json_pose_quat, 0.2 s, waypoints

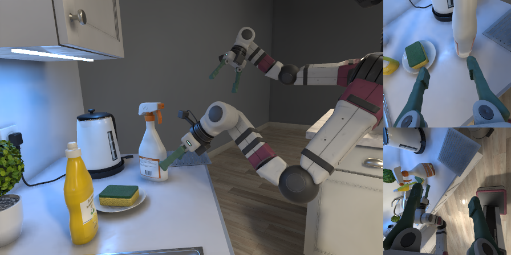R 569 28 311, 21 49 -85, -49 -70 -52, 100. L 548 379 107, 73 17 -67, 22 -98 0, 82. Camera 77 897 365, 59 -78 -23, -80 -60 -4
{"right": {"position": [0.569, 0.028, 0.311], "rotation": [0.274, -0.921, 0.275, -0.030], "gripper": 0.100}, "left": {"position": [0.548, 0.379, 0.107], "rotation": [0.047, -0.908, -0.101, -0.405], "gripper": 0.082}}

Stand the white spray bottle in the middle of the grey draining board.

{"right": {"position": [0.569, 0.027, 0.311], "rotation": [0.270, -0.921, 0.278, -0.025]}, "left": {"position": [0.561, 0.332, 0.109], "rotation": [0.025, -0.904, -0.054, -0.424], "gripper": 0.091}}
